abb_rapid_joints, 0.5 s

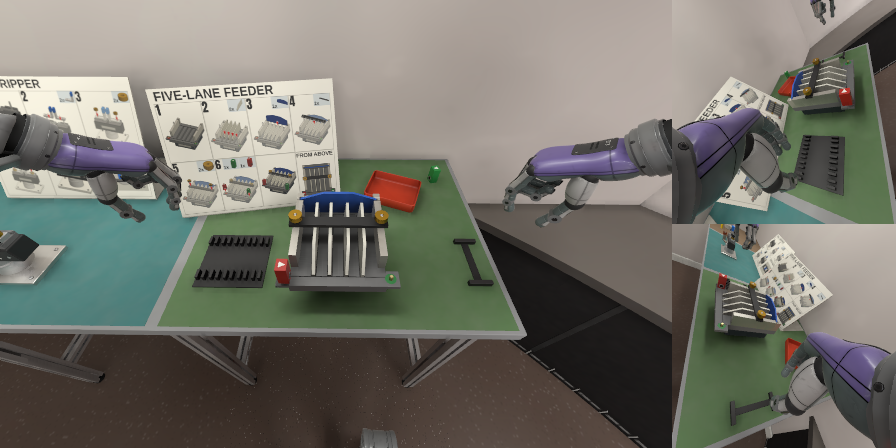R joints 142 85 -118 111 109 -55 -29, 437 -312 199, 0 0 -100, 65 76 0, 19, tips 15 23 125, 15 71 125, 6 44 74, -10 41 66. L joints 125 83 -100 111 107 -56 -28, 447 298 200, 1 0 -100, -63 77 0, 35, tips 15 -21 124, 24 -72 126, 6 -72 125, -10 -40 66. Torso joints 444. Base. Head 0 50. Camera 151 0 505, 65 0 -76, 0 -100 0
T_ROB_R: MoveAbsJ [141.9,84.9,-118.5,111.5,108.9,-54.7,-29.2], vmax, fine, tool0;
T_ROB_R: g_MoveTo 19.3;
T_ROB_R: Set_thumb [15.0,22.8,124.8];
T_ROB_R: Set_index [15.2,70.8,125.4];
T_ROB_R: Set_middle [5.8,43.5,73.9];
T_ROB_R: Set_ring [-9.9,40.6,66.1];
T_ROB_L: MoveAbsJ [124.7,82.6,-100.3,110.9,107.2,-55.5,-27.8], vmax, fine, tool0;
T_ROB_L: g_MoveTo 35.4;
T_ROB_L: Set_thumb [14.5,-21.4,124.2];
T_ROB_L: Set_index [23.8,-71.5,125.6];
T_ROB_L: Set_middle [6.0,-72.0,125.4];
T_ROB_L: Set_ring [-10.0,-40.0,66.2];
Set_torso [443.8];
Set_base [0.0,0.0,0.0];
Set_head [-0.1,49.8];

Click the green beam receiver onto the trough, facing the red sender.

T_ROB_R: MoveAbsJ [142.2,85.5,-118.3,112.1,108.7,-55.0,-29.1], vmax, fine, tool0;
T_ROB_R: g_MoveTo 19.2;
T_ROB_R: Set_thumb [14.9,22.9,124.8];
T_ROB_R: Set_index [14.8,70.0,125.5];
T_ROB_R: Set_middle [5.7,43.7,74.1];
T_ROB_R: Set_ring [-9.8,40.6,65.6];
T_ROB_L: MoveAbsJ [124.9,83.1,-100.2,111.6,107.0,-55.6,-27.4], vmax, fine, tool0;
T_ROB_L: g_MoveTo 35.7;
T_ROB_L: Set_thumb [14.7,-21.6,124.2];
T_ROB_L: Set_middle [6.5,-72.6,125.3];
T_ROB_L: Set_ring [-9.9,-39.8,65.6];
Set_base [102.9,0.7,0.0];
